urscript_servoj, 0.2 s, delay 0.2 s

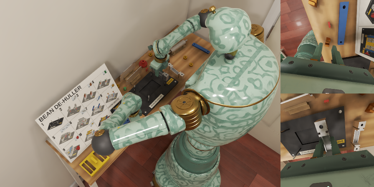R joints 71 25 -92 104 98 -101 112, 386 -72 90, 0 0 -100, 0 -100 0, 22. L joints 74 60 -110 127 82 -80 161, 297 251 56, -1 -1 -100, 89 -45 -1, 29. Torso joints 433. Base. Camera -138 708 1286, 36 -42 -83, -76 -65 0
servoj([1.2380, 0.4433, -1.6108, 1.8216, 1.7185, -1.7592, 1.9515]) # right
rq_move(205) # right
servoj([1.2949, 1.0464, -1.9219, 2.2182, 1.4289, -1.4026, 2.8078]) # left
rq_move(188) # left
set_torso([0.433])
set_base([0.000, 0.000, 0.0000])

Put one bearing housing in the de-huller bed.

servoj([1.2146, 0.4397, -1.6149, 1.8044, 1.6869, -1.7407, 1.9344]) # right
rq_move(219) # right
set_base([0.000, 0.000, 0.0001])
